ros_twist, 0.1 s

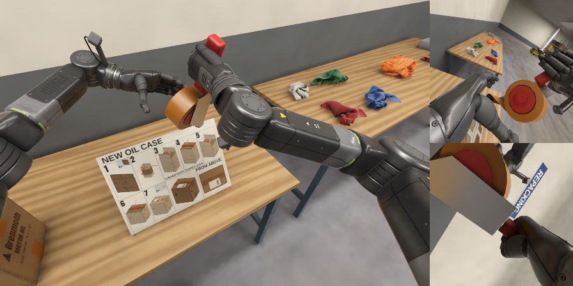R 552 -3 1308, 95 -30 7, 28 94 20, 0, tips 13 61 107, 21 40 77, 6 40 66, -9 35 63, -20 33 61. L 553 127 1194, -58 -69 -42, -77 64 0, 96, tips 15 23 117, 21 -116 118, 4 -117 119, -13 -117 115, -28 -114 95. Base. Head 0 43. Camera 77 1 1483, 72 0 -69, 0 -100 0

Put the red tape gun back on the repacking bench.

right_twist: {linear: {x: 0.005, y: -0.003, z: -0.042}, angular: {x: 0.00, y: 0.00, z: 0.00}}
right_gripper: {position: 0.000}
right_thumb: {thumb_x: 0.000, thumb_y: 0.000, thumb_z: 0.000}
right_index: {index_x: 0.000, index_y: 0.000, index_z: 0.000}
right_middle: {middle_x: 0.000, middle_y: 0.000, middle_z: 0.000}
right_ring: {ring_x: 0.000, ring_y: 0.000, ring_z: 0.000}
right_little: {little_x: 0.000, little_y: 0.000, little_z: 0.000}
left_twist: {linear: {x: 0.006, y: -0.001, z: -0.004}, angular: {x: 0.00, y: 0.00, z: 0.00}}
left_gripper: {position: 0.096}
left_thumb: {thumb_x: 0.000, thumb_y: 0.000, thumb_z: 0.000}
left_index: {index_x: 0.000, index_y: 0.000, index_z: 0.000}
left_middle: {middle_x: 0.000, middle_y: 0.000, middle_z: 0.000}
left_ring: {ring_x: 0.000, ring_y: 0.000, ring_z: 0.000}
left_little: {little_x: 0.000, little_y: 0.000, little_z: 0.000}
cmd_vel: {linear: {x: 0.000, y: 0.000}, angular: {z: 0.00}}
head: {pan: 0.00, tilt: 0.00}
